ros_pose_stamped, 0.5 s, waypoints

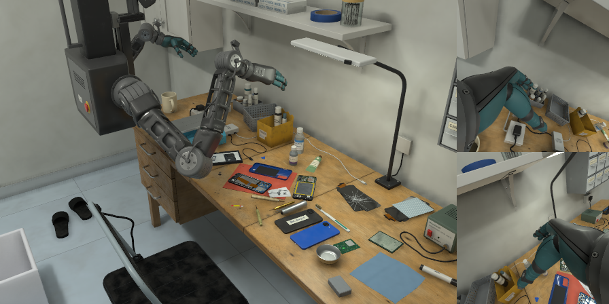R 488 -416 382, 57 53 -63, 67 -74 -1, 96, tips 15 -12 123, 21 106 124, 4 106 125, -13 107 122. L 499 245 331, 28 -77 -57, -92 -38 6, 93, tips 15 6 125, 21 -102 126, 4 -103 125, -12 -102 122. Camera -446 -1653 929, 46 75 -48, 85 -53 -3
right_pose: {position: {x: 0.4883, y: -0.4160, z: 0.3823}, orientation: {x: -0.844, y: -0.324, z: -0.397, w: 0.161}}
right_gripper: {position: 0.0960}
right_thumb: {thumb_x: 0.0149, thumb_y: -0.0120, thumb_z: 0.1231}
right_index: {index_x: 0.0211, index_y: 0.1056, index_z: 0.1242}
right_middle: {middle_x: 0.0039, middle_y: 0.1063, middle_z: 0.1253}
right_ring: {ring_x: -0.0126, ring_y: 0.1067, ring_z: 0.1216}
left_pose: {position: {x: 0.4987, y: 0.2446, z: 0.3312}, orientation: {x: 0.743, y: -0.482, z: 0.372, w: 0.279}}
left_gripper: {position: 0.0931}
left_thumb: {thumb_x: 0.0151, thumb_y: 0.0057, thumb_z: 0.1248}
left_index: {index_x: 0.0211, index_y: -0.1015, index_z: 0.1255}
left_middle: {middle_x: 0.0040, middle_y: -0.1033, middle_z: 0.1253}
left_ring: {ring_x: -0.0125, ring_y: -0.1025, ring_z: 0.1216}

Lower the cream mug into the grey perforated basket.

right_pose: {position: {x: 0.4195, y: -0.5911, z: 0.3063}, orientation: {x: -0.921, y: -0.165, z: -0.341, w: 0.094}}
left_pose: {position: {x: 0.4087, y: 0.3850, z: 0.2168}, orientation: {x: 0.852, y: -0.446, z: 0.240, w: 0.134}}
left_gripper: {position: 0.0943}
left_thumb: {thumb_x: 0.0152, thumb_y: 0.0082, thumb_z: 0.1245}
left_index: {index_x: 0.0211, index_y: -0.1014, index_z: 0.1256}
left_middle: {middle_x: 0.0040, middle_y: -0.1015, middle_z: 0.1253}
left_ring: {ring_x: -0.0126, ring_y: -0.1019, ring_z: 0.1215}
